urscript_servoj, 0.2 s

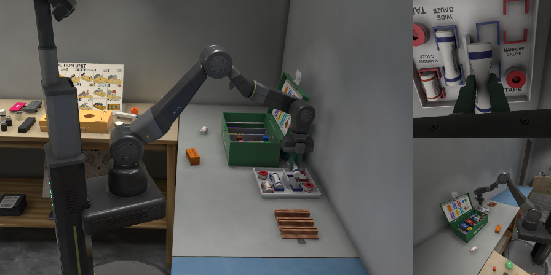R joints 14 53 58 0 69 98, 657 -216 890, -1 0 -100, 93 -37 0, 16. Torso joints 408. Base. Camera -279 -1318 1642, 41 81 -42, 90 -43 4
servoj([0.2424, 0.9185, 1.0150, -0.0053, 1.2112, 1.7098])
rq_move(218)
set_torso([0.408])
set_base([0.000, 0.000, 0.0000])

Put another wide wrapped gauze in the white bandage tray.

servoj([0.2221, 0.9709, 0.9741, -0.0034, 1.1945, 1.7313])
rq_move(219)
